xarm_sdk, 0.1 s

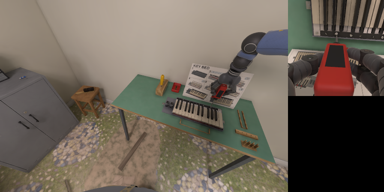R 797 -414 190, 16 -6 -98, 23 97 -2, 36, tips 0 -30 176, 15 28 177, -15 28 177. Base. Camera 131 2 705, 71 15 -69, 19 -98 -1
arm.set_servo_cartesian([796.5, -413.8, 189.6, -179.0, 9.9, 167.1])
arm.set_gripper_position(199)
arm.move_thumb(0.0, -30.2, 176.2)
arm.move_index(15.2, 27.8, 177.2)
arm.move_middle(-15.2, 28.1, 177.1)
base.move(0.0, 0.0, 0.0)

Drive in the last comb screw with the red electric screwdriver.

arm.set_servo_cartesian([796.7, -414.9, 190.1, -179.0, 9.9, 167.1])
arm.set_gripper_position(117)
arm.move_thumb(0.0, -2.3, 165.2)
arm.move_index(15.2, 5.9, 169.6)
arm.move_middle(-15.2, 7.0, 170.1)
